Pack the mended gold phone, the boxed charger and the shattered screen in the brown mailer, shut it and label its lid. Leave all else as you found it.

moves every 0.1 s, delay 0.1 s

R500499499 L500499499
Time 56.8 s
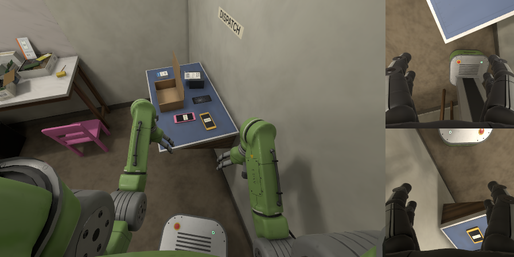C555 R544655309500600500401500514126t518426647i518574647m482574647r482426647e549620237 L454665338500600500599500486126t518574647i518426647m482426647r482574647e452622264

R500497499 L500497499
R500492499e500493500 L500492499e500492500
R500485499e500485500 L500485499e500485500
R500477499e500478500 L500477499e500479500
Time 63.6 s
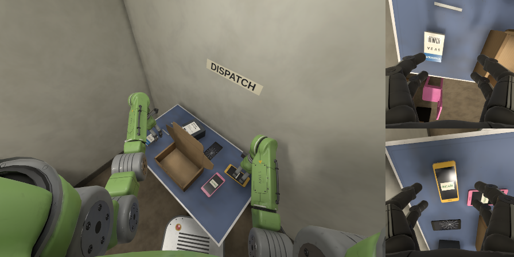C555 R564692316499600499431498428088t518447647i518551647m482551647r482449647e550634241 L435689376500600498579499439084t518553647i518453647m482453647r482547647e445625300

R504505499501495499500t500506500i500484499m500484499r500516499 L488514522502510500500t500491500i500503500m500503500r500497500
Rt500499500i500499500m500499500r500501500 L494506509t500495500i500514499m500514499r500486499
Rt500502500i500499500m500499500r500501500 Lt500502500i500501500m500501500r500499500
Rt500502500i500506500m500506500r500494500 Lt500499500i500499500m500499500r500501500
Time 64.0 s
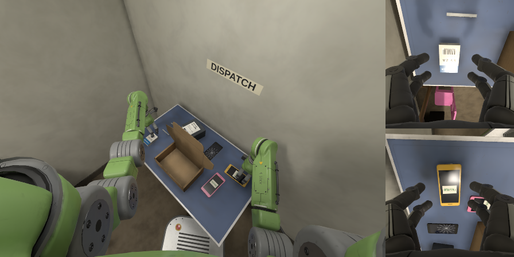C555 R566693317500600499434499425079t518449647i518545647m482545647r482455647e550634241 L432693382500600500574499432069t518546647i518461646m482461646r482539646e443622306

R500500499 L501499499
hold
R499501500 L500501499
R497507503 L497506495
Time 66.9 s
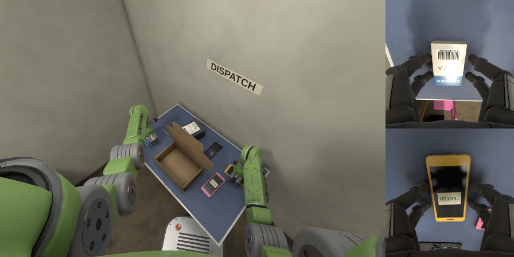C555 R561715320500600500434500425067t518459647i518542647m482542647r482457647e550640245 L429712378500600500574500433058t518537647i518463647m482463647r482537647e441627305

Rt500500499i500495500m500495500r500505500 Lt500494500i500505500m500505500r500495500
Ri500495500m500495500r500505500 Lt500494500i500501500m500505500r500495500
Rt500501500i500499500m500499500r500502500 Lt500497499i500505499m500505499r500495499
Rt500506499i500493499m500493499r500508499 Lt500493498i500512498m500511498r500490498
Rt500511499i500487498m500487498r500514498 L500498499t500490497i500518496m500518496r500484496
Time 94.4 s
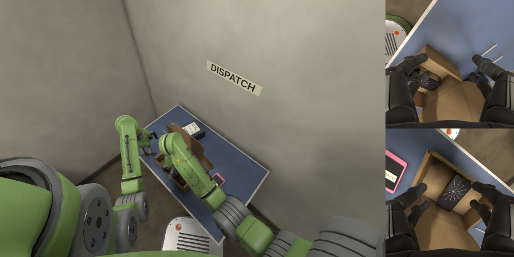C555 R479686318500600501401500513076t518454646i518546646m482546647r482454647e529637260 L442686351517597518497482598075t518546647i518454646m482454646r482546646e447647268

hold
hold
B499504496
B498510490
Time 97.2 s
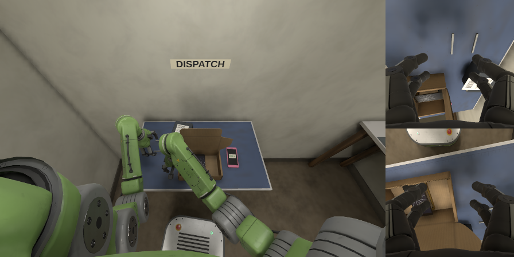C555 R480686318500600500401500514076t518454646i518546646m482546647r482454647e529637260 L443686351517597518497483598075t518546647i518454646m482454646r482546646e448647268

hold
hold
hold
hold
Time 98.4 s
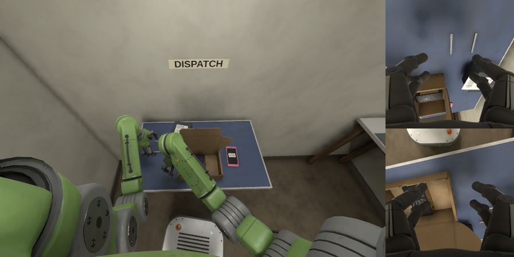C555 R479685318500600500401500513076t518454646i518546646m482546647r482454647e529637260 L442686351517597518497483598075t518546647i518454646m482455646r482546646e448647268

R539482504503478501500t500512500i500488500m500488500r500512500 L529470499t500488500i500512500m500512500r500488500
R554476505504470501500t500512500i500488500m500488500r500512500 L541459498t500488500i500512500m500512500r500488500
R563473506505465502500t500512500i500488500m500488500r500512500 L548452499t500488500i500512500m500512500r500488500
R565472507505464502500t500510500i500489500m500488500r500511500 L547453499t500493500i500508500m500507500r500492500
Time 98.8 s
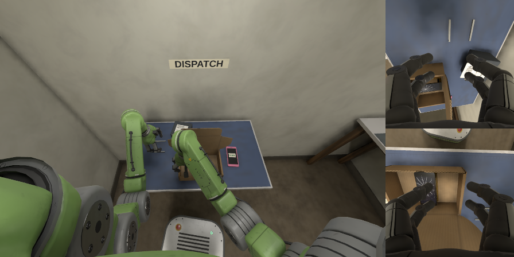C555 R496678320497600505402498479050t518468646i518534646m482534647r482466647e540636253 L455673351517597518497482598050t518532647i518467647m482467647r482534647e451644270

R565471508505463501500t500503499i500495499m500494499r500506499 L539460499t500496499i500506499m500506499r500494499
R565471508505463500500t500501500i500499500m500499500r500501500 L528470499t500498500i500501500m500502500r500498500
R564471509506463499500i500499500m500499500r500501500 L515484499t500499500i500501500r500499500
R562472512507463499500t500505500i500494499m500493499r500506499 L506494499t500496499i500506499m500506499r500494499
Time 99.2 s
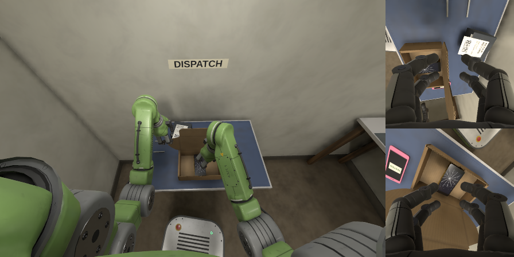C555 R522666324490599509426499433037t518474646i518527646m482527646r482473646e546630248 L469658351516597518497482598037t518526646i518473646m482473646r482527646e453637275

R552478522508463499500t500501500i500499500m500498500r500502500 Lt500498500i500501500m500502500r500498500
R543484535508463498500t500502500i500498500m500497500r500503500 Lt500498500i500502500m500503500r500497500
R530491549508464497500t500505499i500493499m500493499r500508499 Lt500495499i500507498m500507498r500493498
R520496557509466498500t500500501i500500501m500501501r500500501 Lt500499500i500502500m500502500r500498500
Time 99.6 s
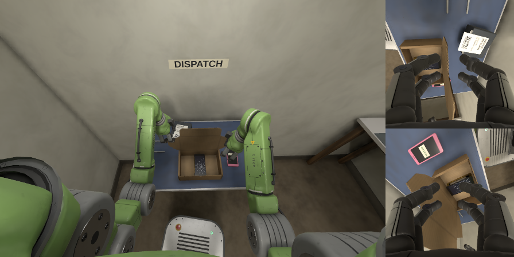C555 R542658335485598513469508405031t518476646i518524646m482523646r482477646e550623258 L470657351517597518497482598032t518524646i518476646m482476646r482524646e453637275

R511499549508474498500 Lt500501501i500499501m500499501r500501501
R506498533506483499500t500497501m500504501 Lt500503501
R502498515503492499500
R501498503502497500500r500499500
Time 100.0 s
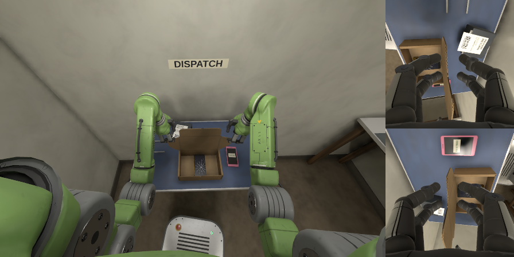C555 R546658352482597515502516401031t518476647i518524647m482523647r482477647e552620269 L470658351517597518497483598031t518524647i518477647m482477647r482523647e453637274

R500499498 Lm500499500r500501500
hold
hold
hold
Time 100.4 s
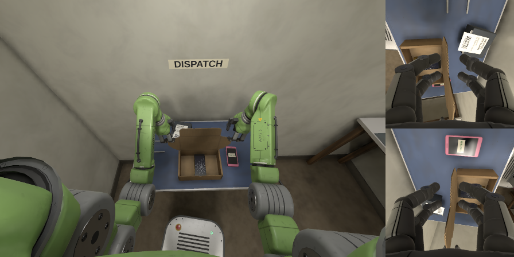C555 R547657353482597517503517402032t518476647i518524647m482524647r482476647e552621270 L470657351517597518497482598032t518524646i518476647m482476647r482524647e453637275

R499500501
hold
R499500499
hold
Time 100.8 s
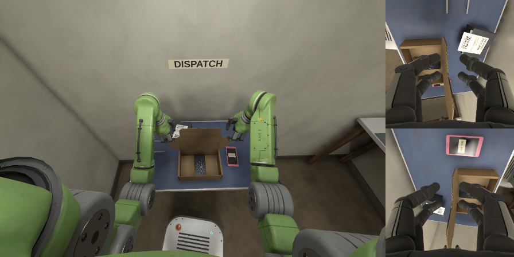C555 R546658353482597516503517402032t518476647i518524647m482524647r482476647e552621270 L470658351517597518497483598032t518524646i518476647m482476647r482524647e453637274

hold
hold
R499505500499500500500t500506500i500495500m500494500r500506500 L501505500499500500500t500495500i500505500m500505500r500495500
R497512500497500500500 L502512500497500500500
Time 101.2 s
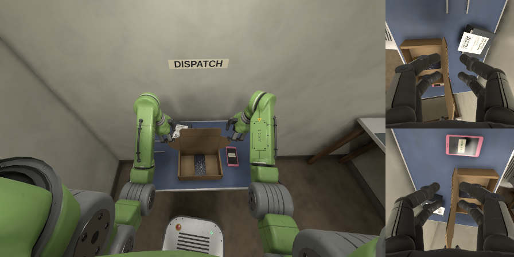C555 R546658354482597516503517401030t518477647i518523647m482523647r482477647e552621270 L470658351517597517497483598030t518523646i518477647m482477647r482523647e453638275

R495521500495500499500t500506500i500495500r500506500 L503521500495500500500t500495500i500505500m500505500r500495500e500501503
R494526500493500499500t500506500i500495500m500494500r500506500 L503527500493500500500t500495500i500505500m500506500r500495500e501500502
R494527499493500500500t500506500i500495500m500494500r500506500 L504527500494500500500t500495500i500505500m500505500r500495500e501501503
R496523499495500500500t500506500i500495500m500494500r500506500 L504523500495500499500t500495500i500505500m500506500r500495500e501502503
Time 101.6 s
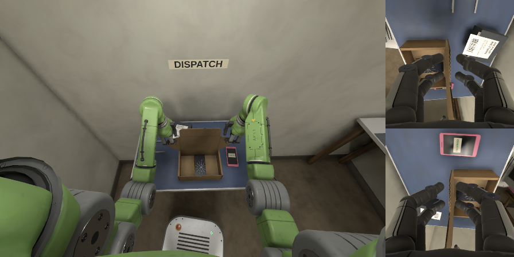C555 R544669353482598507503508400015t518486647i518517647m482515647r482485647e551622273 L471669351517598509497492600017t518516646i518483647m482484647r482517647e454638275

R498514499497500500500t500506500i500494500m500494500r500506500 L502514499497500499500t500495500i500505500m500506500r500495500
R499505499499501500500t500506500i500494500m500494500r500506500 L500505498499499500500t500495500i500505500m500506500r500495500
R499500498500504500500t500506500i500494500m500494500r500506500 L500500497499496500500t500495500i500505500m500506500r500495500
R499500495499510500500t500505500i500494500m500494500r500506500 L501499495499490500500t500495500i500505500m500506500r500495500
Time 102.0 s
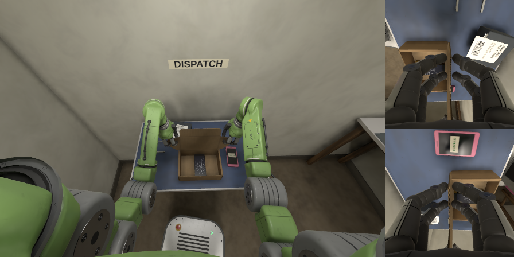C555 R543672353482598505501505400002t518492647i518510647m482509647r482491647e551623274 L472672351517598506495495600005t518510647i518489647m482490647r482511647e454638275

R499500492497520501500t500500499i500494499m500499499 L502499492498479499500t500495500i500505500m500506500r500495500
R498500489497531501500t500505498i500494498m500493497r500506497 L503499489497469499500t500501500i500506500m500501500r500494500
R496500486499537501500t500512494i500487493m500483491r500515492 L504500486498463499500t500496497i500506497m500508496r500494497
R494500484501539501500t500519490i500481489m500474486r500521487 L506501485501461499500t500488494i500514493m500517491r500487493
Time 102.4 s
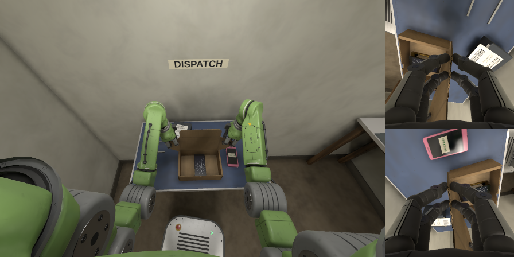C555 R543673350484598508463502407000t518492647i518507647m482510647r482495647e550627269 L473672347515598509458498591001t519511647i518495647m482491648r482507647e454638270

R492501483503540502500t500520489i500479488m500472484r500522487 L509501483504460498500t500480490i500520488m500525486r500480488
R491501483504541503500m500473485 L510501483505460497500t500480490i500520488m500525486r500479488
R489501484505541503500t500518490 L511501484506459497500
R488502486506541504500t500518491 L513501487506459496500t500482491
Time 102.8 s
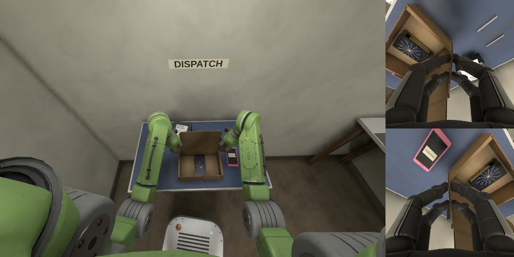C555 R540673344490597521419504442000t519493647i518506646m482508647r482495646e548634256 L476673342509597522415495553000t519509646i518496645m482494646r482507646e453640258

R488502488507540505500 L514502488506460495500
R488503488507539506500e499507484 L514503489507461494500e495505482
R488504488509535506500 L513504488510465494500
R489506486512529506500 L511507487513471494500
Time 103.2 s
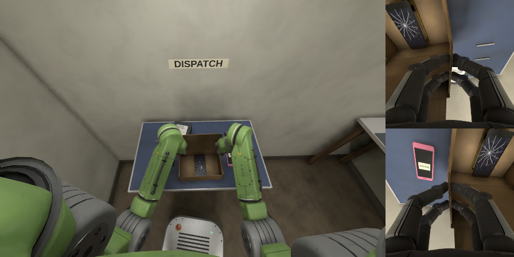C555 R535674340498594534400501493000t519494647i518507646m482508647r482495646e548638245 L481674338499594535400499501000t519508646i518495645m482494646r482507646e451641250

R494510483517519505500 L508511483517482496500
R497514480521509504500 L505514480521492498500
R499517479524502502500 L502518479523498500500r500477487
R500519480525499501500 L501520480524501500500
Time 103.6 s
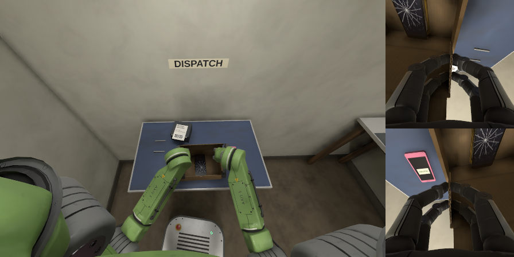C555 R534679334501581558401494510000t519494647i518507646m482507646r482494646e552642224 L483678332495581558401505484000t519508646i518495645m482494646r482507646e440643236

R501520482524498499500 L500521482525503502500
R502521484524497498500 L499523484524504503500
R503522486524496497500 L498524486524505504500
R502521488523495496500 L498524488522506505500
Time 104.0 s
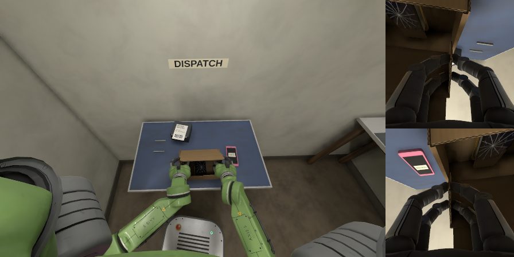C555 R535687328500558581400494505000t519494647i518507646m482508647r482494646e561640205 L482686326495558581401506490000t519508646i518495645m482494646r482507646e423641232

R501518491519495496500 L499520491518505505500i500519489r500479488
R500513494513495497500 L499514494513504504500
R500507497507497498500 L500508497507502502500
Rt500518490m500476486
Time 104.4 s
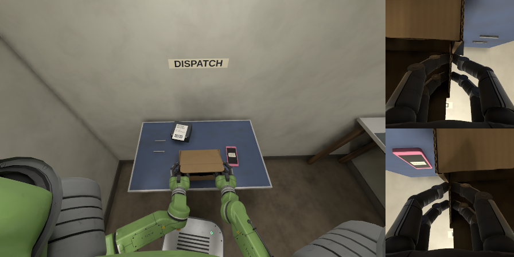C555 R535692325497541591400498498000t519494647i518507646m482507646r482494646e564640200 L482691323497541591400501496000t519508646i518495645m482494646r482507646e418641235

hold
hold
L500500501t500491496i500510495m500512494r500488495
Lt500501500i500501500m500501500r500499500
Li500499500m500499500r500501500
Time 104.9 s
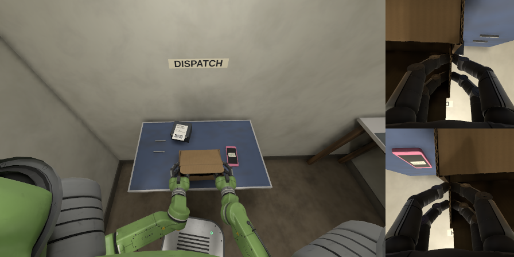C555 R535692325497541591400498498000t519494646i518507646m482507646r482494646e564640201 L482691323497541591400502496000t519509646i518494646m482493647r482508646e418641235

L500501500t500501500i500499500m500499500r500501500
L500501499t500501500i500498500m500498500r500502500
L500499497t500502500i500497500m500498500
L501494488t500508499i500491500m500490499r500509499
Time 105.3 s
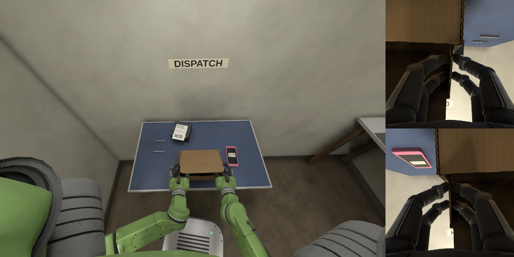C555 R535692325497541591400498498000t519494646i518507646m482507647r482494646e564640200 L482692322497541591400502496004t519512647i518492646m482491647r482511647e417641236

L501490478t500509499i500491500
L500487472497500502500t500505500i500492501m500493500r500506500
L496483471493500505500
L489476469481501511500
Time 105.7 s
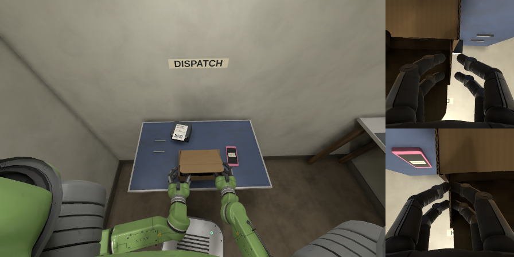C555 R535692325497541591400498498000t519494646i518507646m482507647r482494646e564640201 L482686312496545589400499496020t519519647i518483646m482483646r482518646e411638244

L484468467470501516500t500499500
L489460471471500512500
L500455480479498504500
L514458494486495494500
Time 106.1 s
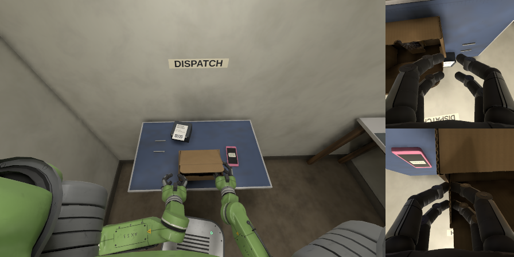C555 R535692325498541591400499498000t519494646i518507646m482507647r482494646e564640201 L478672300489572568401484500020t519518647i518483647m482482647r482518646e410634243

L526468506488494488500
L535489516481495489500
L537507522473499492500
L528513520479501495500
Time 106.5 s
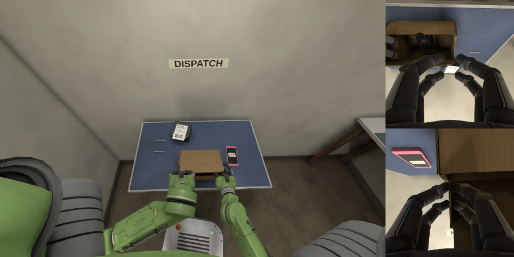C555 R535692325498541591400499498000t519494646i518507646m482507647r482494646e564640201 L489666304495586551400497496020t519518647i518483647m482482647r482518646e424638239

L516512513490501497500
L506508504
hold
hold
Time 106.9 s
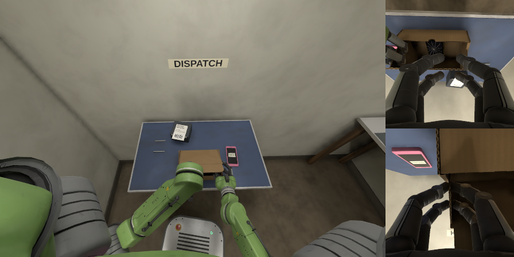C555 R535692325498541591400499498000t519494646i518507646m482507647r482494646e564640200 L495670308499593538400500497020t519518647i518483647m482482647r482518646e438640241

hold
R500501500t500514493i500484492m500481490r500518491
Rt500505498i500494497m500493497r500506497 L500500500499500500500
Rt500499500i500501500m500501500r500499500
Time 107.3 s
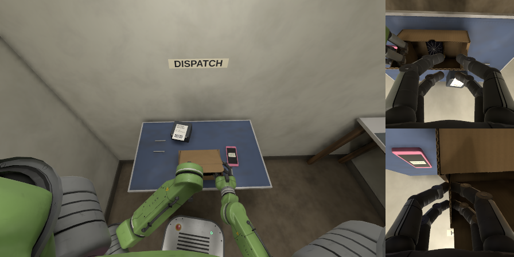C555 R535692325497541591400499498000t519494647i518508646m482508647r482494646e564640201 L495670308499593538400500497020t519518647i518483647m482482647r482518646e438640241

Rt500499500i500501500m500501500r500499500 L500500500500500500500
R500499500t500498500i500501500m500501500r500498500
R500497497i500502500m500502500r500498500
R500493487t500495499i500505500m500505499r500494499
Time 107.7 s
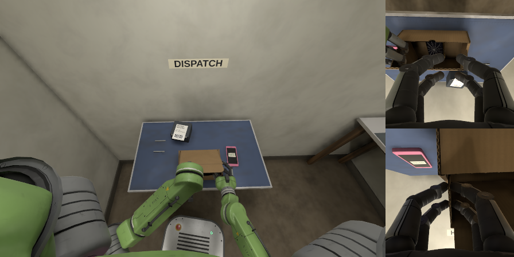C555 R535692324498541591400499498002t519490647i518509646m482510647r482491647e564640200 L495670308499593538400500497020t519518647i518483647m482482647r482518646e438640241

R501490476t500488499i500511500m500510499r500489500
R505488472498501497500t500483499i500516500m500515500r500484500
R512488474494503491500t500484500i500516500m500515500r500484500
R525489478486505481500t500491500
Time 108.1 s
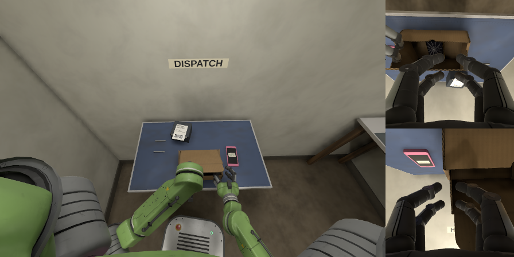C555 R538687314501544590400504499033t519474646i518523646m482523647r482477647e574635195 L495670308499593538400500497020t519518647i518483647m482482647r482518646e438640241

R536491481478507472500r500494500 Lm500499500
R543493481472508465500
R545494482469508462500
R535499497470498468500
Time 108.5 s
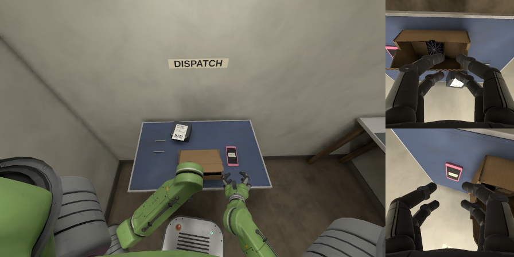C555 R555685306534564568412548499042t519471646i518529646m482529646r482472646e573633198 L495670308499593538400500497020t519518647i518483647m482482646r482518646e438640241

R519506520472485479500
R506511540474473491500
R498513552476466499500
R494513557477463502500 L502505498499500500500
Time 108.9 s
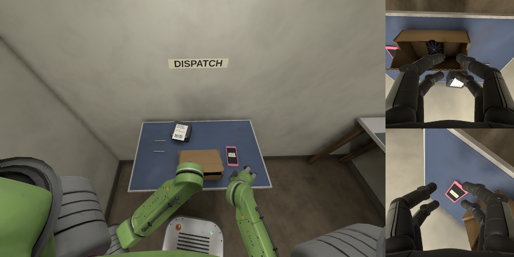C555 R559690318528581552430554454042t519471646i518529646m482529646r482472646e553640210 L495670308499593538400500497020t519518647i518483647m482482647r482518646e438640241

R491514558477461504500 L506512495498500500500
R485511548474458506500 L513524490496500500500
R476505532472455509500 L519534486495500500500
R470501518473457510500 L523540484495500500500
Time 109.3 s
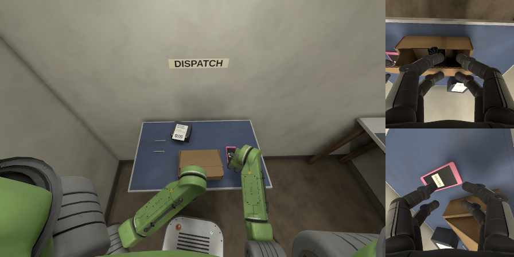C555 R552695337496596526468524408042t519471646i518529646m482529646r482471646e549642244 L499679303498594533400499497020t519518647i518483647m482482646r482518646e439641242

R470503508477464509500 L523540484495500499500
R477509502485476506500 L521538485496501499500
R488514498493489503500 L517535488497501499500
R495514496 L512531490
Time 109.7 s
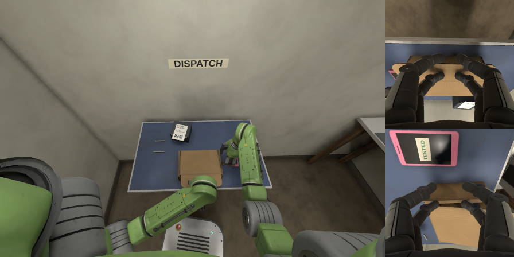C555 R542698338482598500503500400042t519471646i518529646m482529646r482472646e550637261 L508695298498596528400499497020t519518647i518483647m482483646r482518646e441644245

R499510496 L506527492m500498501
R500510495r500499501 L501525495
L499526498
Rm500501502 L499525499r500501501
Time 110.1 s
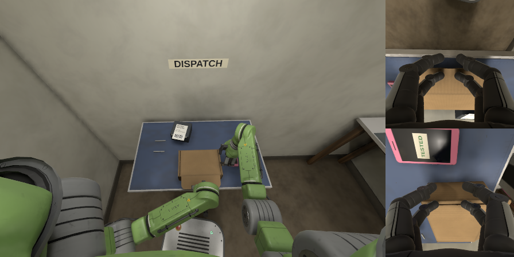C554 R542698339481598500503501400042t519471646i518529646m482528645r482470646e550638263 L510706297499596528400500497020t519518647i518483647m482483646r482517646e441645247

R499510497 L499523500499500500500
L499513504r500502501
L499499509498500500500
Rm500502503r500500502 L499486512497500500500
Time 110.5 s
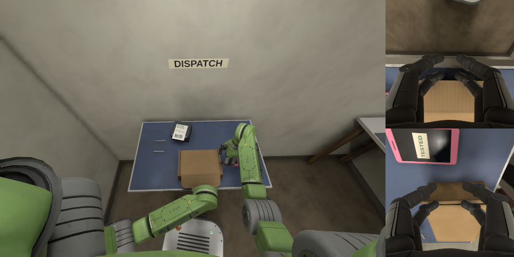C555 R542698339481598500503501400042t519471646i518529646m482528646r482471646e550637263 L509712297499596528400499497020t519518647i518483647m482481647r482518647e441646247

L500478513496500499500
L501475514496500499500
L501475516495500500500
R500511496m500504502r500501501e499502497 L501477519494500500500e516501507
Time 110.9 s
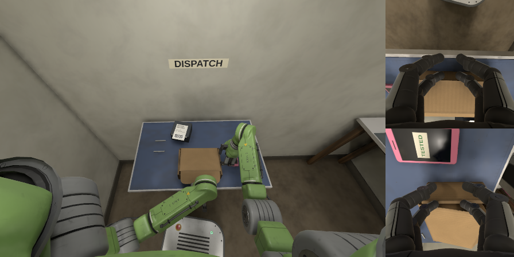C554 R542698340481598500502501400042t519471646i518529646m482527647r482470647e550637263 L509703301499598521400500497020t519518647i518483647m482483647r482519647e445645247

Rm500505502e499500497 L500480521494500500500
L500484524495500500500m500497501r500499500
Rm500506502 L500490526497500500500
L500499523501500500500
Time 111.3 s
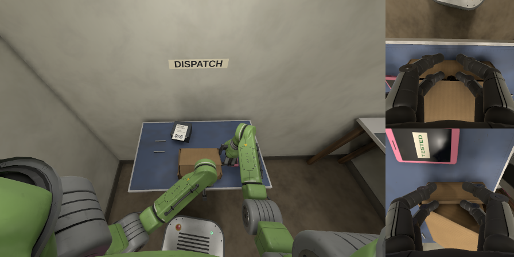C555 R542698339481598500502501400042t519471646i518529646m482527647r482471647e550637263 L509698309500599514400500498020t519518647i518483647m482483647r482519647e451645251

Rm500506502 L500507518505500500500r500498499
Rm500506502 L500513511508500500500
Rm500507502 L499516505507500501500m500496501
L499513502505500501500r500501501
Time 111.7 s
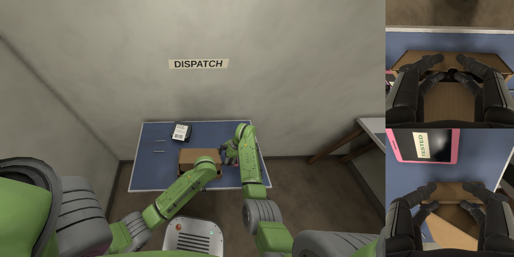C555 R542698339481598500503501400042t519471646i518529646m482527647r482471647e550637263 L509702314499597522400500498020t519518647i518483647m482482647r482516646e451646251

hold
Rm500507502 Lr500502501
Rm500507502
Rm500508502
R501504496 Lm500499500
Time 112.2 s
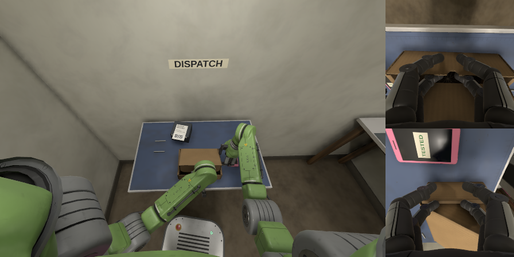C555 R542698339481598500503501400042t519471646i518529646m482528647r482472647e550637263 L509703314499597524400499498020t519518647i518483647m482481647r482517646e450646250

R503494498498499499500 Lr500502501
R505476505495495502500
R508455515491490507500m500500499r500500499 Lm500499500
R498448516493491504500m500495498 Lm500501500
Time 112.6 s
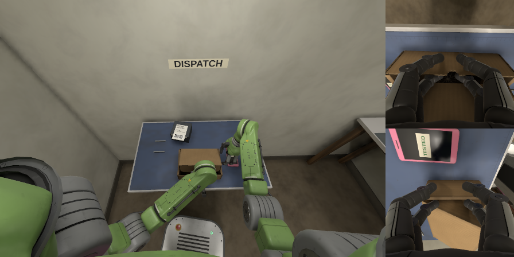C555 R544689341477597492510494401042t519471646i518529646m482535648r482471647e552632269 L509703313499597524400499498020t519518647i518483647m482481647r482518647e450646250

R479452511500496496500m500494498
R461470501509503490500 Lr500501500
R453490493519510489500m500498500 L499500498
R462510490518511493500
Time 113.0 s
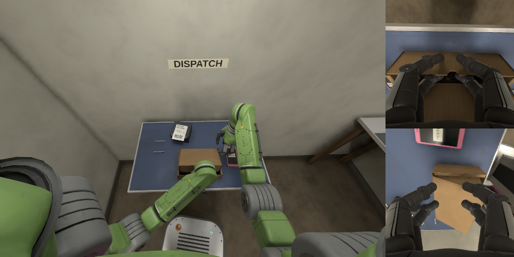C555 R531676343486599503507504400042t519471646i518529646m482529646r482471647e546631266 L509703313499597524400499498020t519518647i518483647m482481647r482518647e450646249

R480524492511507498500 L500500499501499500500
R494529498504502500500 L500501499502499500500
R500527500 L501501500502500500500
R500519500 L500496498502500500500r500500499
